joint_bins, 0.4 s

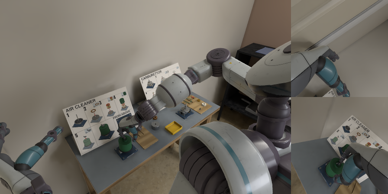R joints 109 3 -112 104 51 -52 76, 540 300 129, -1 0 -100, 72 69 -1, 33, tips 22 22 153, 21 97 154, 9 55 93. L joints -4 29 91 141 75 -65 83, 274 626 562, 95 -31 6, -30 -95 -11, 119, tips 21 13 152, 30 -130 154, 6 -130 154. Torso joints 538. Base. Camera -160 453 914, 76 -29 -58, -36 -93 -1

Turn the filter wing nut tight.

122 138 130 108 184 178 68 55 128 136 128 128 131 128 128 128 128 128 128 128 128 128 128 128 255 128 128 128 128 128 128 128 128 128 128 128 128 128
